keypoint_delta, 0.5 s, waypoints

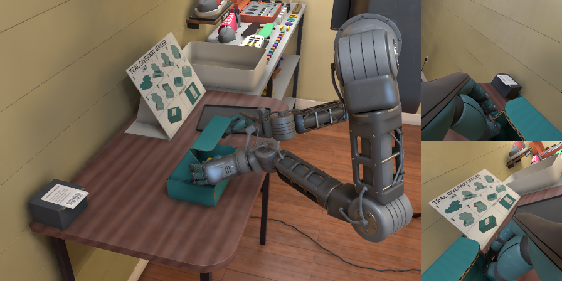R 20 767 1262, -90 44 -3, -3 0 100, 0, tips 16 40 124, 21 55 125, 4 53 125, -12 54 120. L -54 767 1064, -64 44 63, 70 1 71, 0, tips 16 -40 123, 23 -56 125, 4 -54 125, -12 -54 121. Base. Camera 1741, -1 54 84, 100 2 0

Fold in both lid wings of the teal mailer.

R508518499499495495498496495t499520491i500488495m500494497r500500500 L508518498502497504502497504t501483493i497518493m500506497r500501500 B500500500
